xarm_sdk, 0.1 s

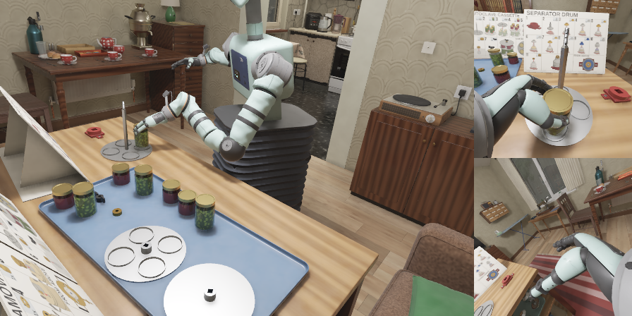R 274 -446 223, 72 63 -29, 63 -77 -11, 81, tips 13 -10 103, 18 89 104, 3 90 105. L 520 17 84, 47 -55 -69, -75 -66 1, 47, tips 13 -10 104, 18 -69 105, 3 -70 105. Base. Camera 617 1276 607, -34 -82 -45, -94 34 8
right.set_servo_cartesian([273.8, -446.2, 222.7, -159.3, -71.8, 19.5])
right.set_gripper_position(850)
right.move_thumb(12.6, -10.3, 103.3)
right.move_index(17.8, 89.0, 104.3)
right.move_middle(3.4, 89.6, 105.3)
left.set_servo_cartesian([519.6, 16.8, 84.0, 179.6, -46.5, -48.5])
left.set_gripper_position(493)
left.move_thumb(12.7, -10.2, 104.3)
left.move_index(17.6, -69.4, 105.3)
left.move_middle(3.2, -69.7, 105.0)
base.move(0.0, 0.0, 0.0)

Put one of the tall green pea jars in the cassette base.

right.set_servo_cartesian([273.7, -446.0, 222.8, -159.7, -71.8, 19.8])
left.set_servo_cartesian([518.5, 16.6, 77.7, 179.5, -46.5, -48.6])
left.set_gripper_position(341)
left.move_thumb(15.1, -31.3, 100.5)
left.move_index(16.9, -55.4, 103.4)
left.move_middle(3.5, -61.7, 103.4)
base.move(0.0, -0.2, 0.0)
